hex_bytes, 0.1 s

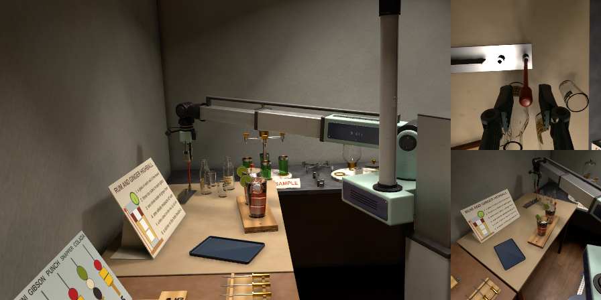R -201 445 2092, -3 100 4, 20 -4 98, 30. Base. Camera 614, -1 20 98, 100 6 0

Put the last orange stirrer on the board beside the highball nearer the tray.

801805804800800800B02800800800
